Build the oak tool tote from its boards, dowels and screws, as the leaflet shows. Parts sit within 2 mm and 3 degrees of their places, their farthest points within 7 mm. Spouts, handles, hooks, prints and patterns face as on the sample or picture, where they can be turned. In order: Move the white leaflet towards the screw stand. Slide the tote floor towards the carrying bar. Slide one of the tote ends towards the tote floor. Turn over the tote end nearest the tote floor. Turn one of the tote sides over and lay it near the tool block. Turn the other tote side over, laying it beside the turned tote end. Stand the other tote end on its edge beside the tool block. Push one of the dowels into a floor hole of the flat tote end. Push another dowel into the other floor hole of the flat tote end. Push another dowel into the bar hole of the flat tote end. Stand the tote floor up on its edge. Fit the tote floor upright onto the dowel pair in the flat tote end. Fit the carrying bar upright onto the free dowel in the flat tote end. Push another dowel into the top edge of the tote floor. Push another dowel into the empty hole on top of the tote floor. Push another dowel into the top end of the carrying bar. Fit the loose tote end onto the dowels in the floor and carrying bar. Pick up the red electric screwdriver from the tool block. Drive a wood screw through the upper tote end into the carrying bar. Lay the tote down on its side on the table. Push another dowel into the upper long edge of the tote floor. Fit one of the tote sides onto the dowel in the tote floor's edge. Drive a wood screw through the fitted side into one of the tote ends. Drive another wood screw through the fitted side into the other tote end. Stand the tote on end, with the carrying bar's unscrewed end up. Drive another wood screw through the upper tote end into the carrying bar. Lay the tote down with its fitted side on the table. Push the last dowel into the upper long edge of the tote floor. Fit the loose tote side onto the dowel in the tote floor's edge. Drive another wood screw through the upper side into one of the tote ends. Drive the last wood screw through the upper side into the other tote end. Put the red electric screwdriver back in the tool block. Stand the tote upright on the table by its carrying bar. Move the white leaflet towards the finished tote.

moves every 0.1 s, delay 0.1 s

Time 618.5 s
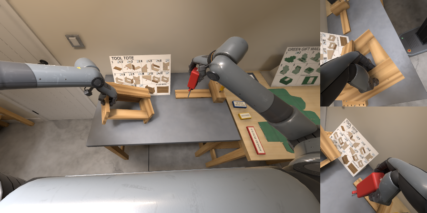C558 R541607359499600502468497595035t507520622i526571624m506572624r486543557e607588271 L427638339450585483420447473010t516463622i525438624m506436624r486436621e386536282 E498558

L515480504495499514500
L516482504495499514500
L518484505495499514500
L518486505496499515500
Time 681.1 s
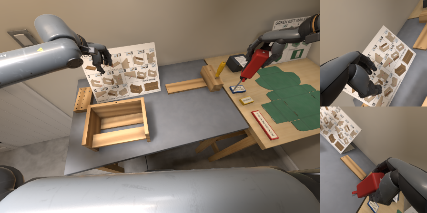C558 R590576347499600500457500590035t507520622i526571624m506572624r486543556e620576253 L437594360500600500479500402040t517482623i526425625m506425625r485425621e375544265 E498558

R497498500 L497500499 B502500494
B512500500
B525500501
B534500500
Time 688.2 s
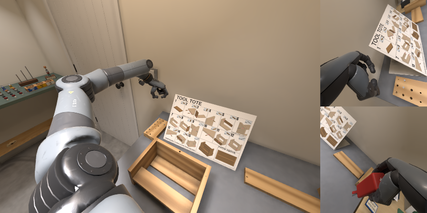C536 R645584242500600500536500593035t507520622i526571624m506571624r486543556e598584155 L499610415505600501401505484004t518469606i525441607m506456574r487460566e431550336 E544536

L498552501t500502501i501496502m500500501r500500501
L498552501e508521504
L498551501e511522505
L499547500e512523505
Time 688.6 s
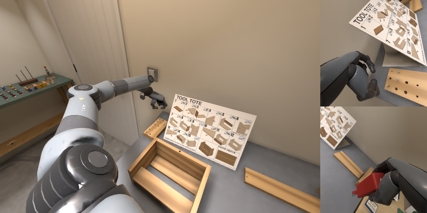C536 R645584242500600500535500593035t507520622i526571624m506571624r486543556e598584155 L498632416505600501401505484007t518471607i525437609m506456575r487460566e434559338 E544536

L499538500e510519502
L499526500e508514502
L499513500
hold
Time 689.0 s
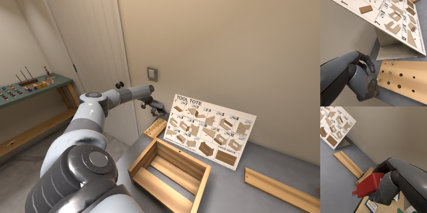C536 R645584242500600500536500593035t507520622i526571624m506571624r486543556e598584155 L498647416505600501402505483008t517471607i525437609m506456575r487460566e438568339 E544536

hold
hold
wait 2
L500499501
hold
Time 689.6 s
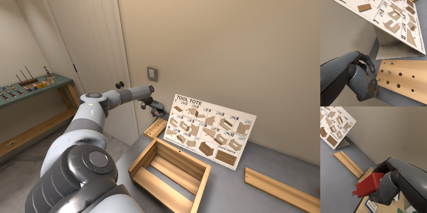C536 R645584242500600500536500593035t507520622i526571624m506571624r486543556e598584155 L498647416505600501402505483008t517471607i525437609m506456575r487460566e438568339 E544536

L500499500500501500500
hold
hold
L501509501
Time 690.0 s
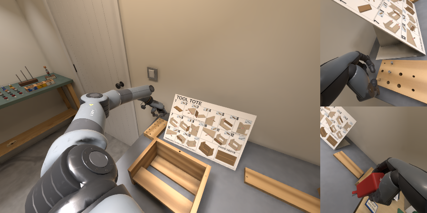C536 R645584242500600500536500593035t507520622i526571624m506571624r486543556e598584155 L498647416505600501401505484008t517471607i525437609m506456575r487460566e439568339 E544536

L502517503
L502518502
L501513502
L499510500
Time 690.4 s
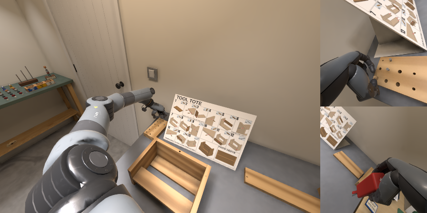C536 R645584242500600500536500593035t507520622i526571624m506571624r486543556e598584155 L499652417505600501401505484008t517471607i525437609m506456575r487460566e442572340 E544536

L499508499
L499505499
L500502500
Lt500500501
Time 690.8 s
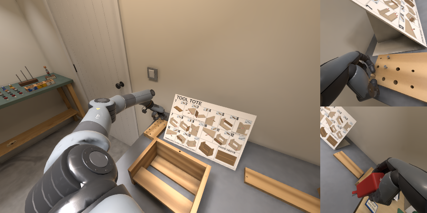C536 R645584242500600500536500593035t507520622i526571624m506571624r486543556e598584155 L499655417505600501401505484008t517470607i525437609m506456575r487460566e444574340 E544536

hold
hold
hold
L500499500
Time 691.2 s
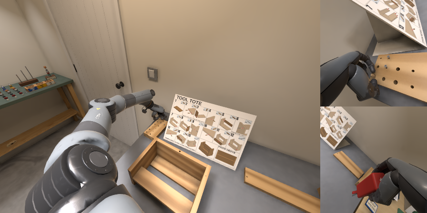C536 R645584242500600500536500593035t507520622i526571624m506571624r486543556e598584155 L499655417505600501401505484007t518470607i525437609m506456575r487460566e444574340 E544536

Lt499500501
L500499501
L500500501
hold
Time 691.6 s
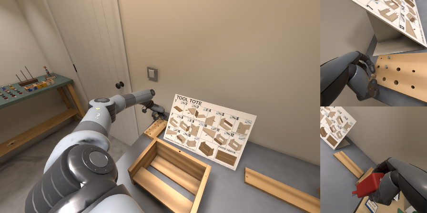C536 R645584242500600500536500593035t507520622i526571624m506571624r486543556e598584155 L499655417505600501401505484007t517470608i525437609m506456575r487460566e444574340 E544536

hold
Lt501500499
hold
hold
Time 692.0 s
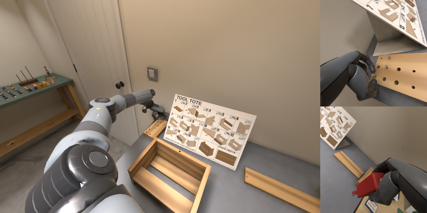C536 R645584242500600500536500593035t507520622i526571624m506571624r486543556e598584155 L499655417505600501401505484007t517470608i525437609m506456575r487460566e444574340 E544536

L499500500
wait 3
Lt500496500i500505500
hold
Li500505500
Lt500498501i500505500
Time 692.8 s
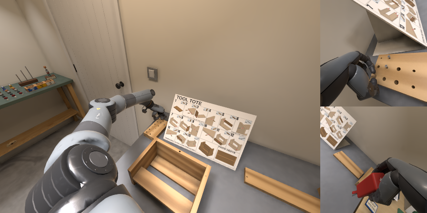C536 R645584242500600500536500593035t507520622i526571624m506571624r486543556e598584155 L499655417505600501401505484003t518467607i525441609m506456575r487460566e444574340 E544536

Lt500498501i500505500
Lt500497500i500505500
Lt500501499i500501499
Lt500497498i500504497m500500499r500500499
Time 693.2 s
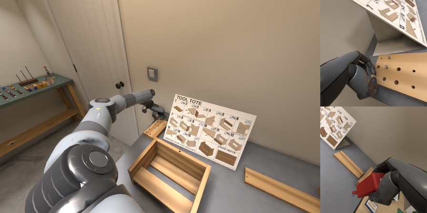C536 R645584242500600500536500593035t507520622i526571624m506571624r486543556e598584155 L499655417505600501401505484000t518466608i525445610m506456575r487460566e444574340 E544536

Lt501494496i500507495m500500497r500500497
Lt501491496i499508495
Lm500500497r500500497
Li500508495m500500497r500500497
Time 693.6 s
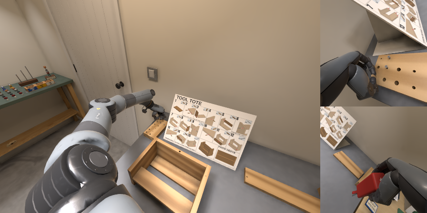C536 R645584242500600500536500593035t507520622i526571624m506571624r486543556e598584155 L499655417505600501401505484000t517465606i525446608m506456572r487460564e444574340 E544536

Lt502492497m500500497r500500497
Lt502493498i499507496m500500497r500500497
Lt502497499i500504498m500500497r500500497
L500498500m500500497
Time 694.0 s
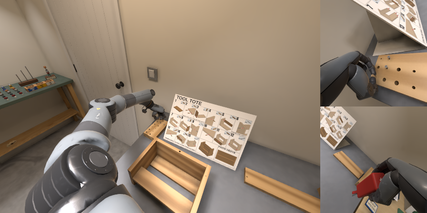C536 R645584242500600500536500593035t507520622i526571624m506571624r486543556e598584155 L499655417505600501401505484000t517464607i525446609m506456569r487460560e444574340 E544536

L500496499m500500497r500499498
L500492499t501497499
L500488500r500499499
L499486500
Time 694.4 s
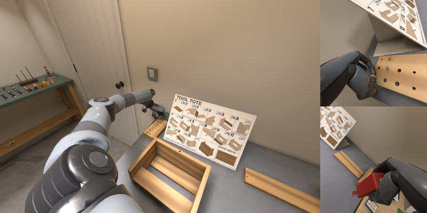C536 R645584242500600500536500593035t507520622i526571624m506571624r486543556e598584155 L499653417505600501401505484000t517465607i525446609m506456565r487459558e443573340 E544536

Rt508541486 L499485500
L500489500
hold
hold
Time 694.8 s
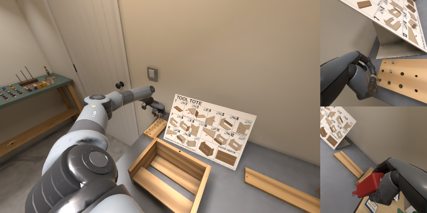C536 R645584242500600500536500593035t506520622i526571624m506571624r486543556e598584155 L499648417505600501401505484000t517465607i525446609m506456565r487458557e441570340 E544536

L500498500
L500485500
L499472500e492483500
L499467500e492481500
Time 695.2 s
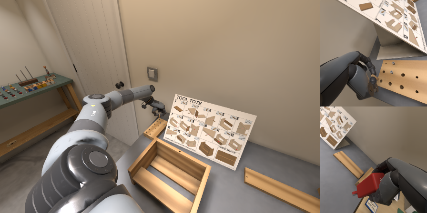C536 R645584242500600500536500593035t506520622i526570624m506571624r486543556e598584155 L499645417505600501401505484000t517465607i525446609m506456565r487458557e440569339 E544536

L499471499e493483499
L500483499
hold
hold
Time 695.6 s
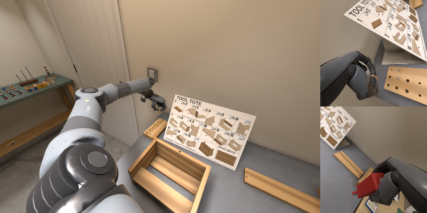C536 R645584242500600500536500593035t506520622i526570624m506571624r486543556e598584155 L499634418505600501401505484000t517465607i525446609m506456565r487458557e437563340 E544536

L499500501
hold
B492500500
B477500500
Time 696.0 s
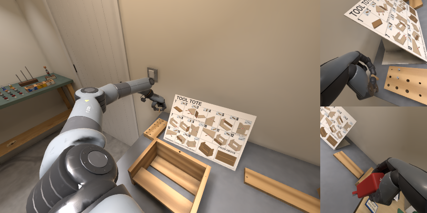C536 R645584242500600500536500593035t506520622i526570624m506571624r486543556e598584155 L499635417505600501401505484000t517465607i525446609m506456565r487458557e437563339 E544536

Rt510541486i498478493 B461500500
B450500500
B446500501
B447500501
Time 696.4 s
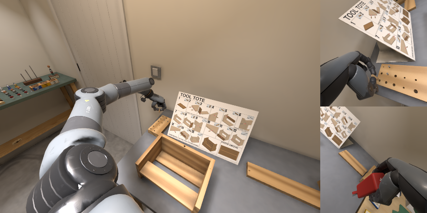C537 R644585242499600499535501594035t506520622i526571624m506571624r486543556e597584153 L498635417504600500401504484000t517465607i525446609m506456565r487458557e435563338 E544536

B454500500
R504502505 B466500500
B482500500
hold
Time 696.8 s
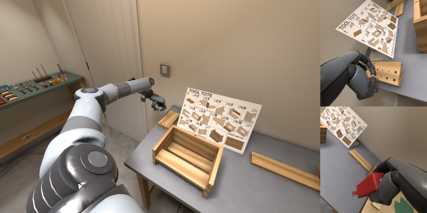C536 R645584242500600500536500593035t506520622i526571624m506571624r486543556e599585156 L499634418505600501401505484000t517465607i525446609m506456565r487458557e438563340 E544536

L502502502
hold
hold
hold
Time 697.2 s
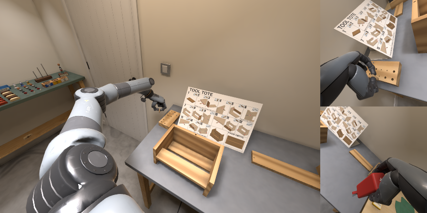C536 R645585242499600500536500593035t506520622i526571624m506571624r486543556e598584154 L499635417505600501401505484000t517465607i525446609m506456565r487458557e436563339 E544536

hold
hold
hold
hold
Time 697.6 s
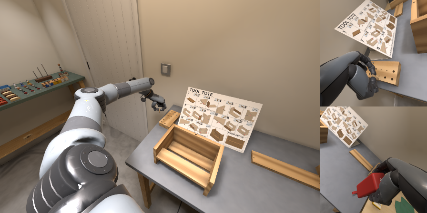C536 R645584242500600500536500593035t506520622i526571624m506571624r486543556e599584155 L499634417505600501401505484000t517465607i525446609m506456565r487458557e437563340 E544536

L500498499
L505487492
L510476486
L514468482
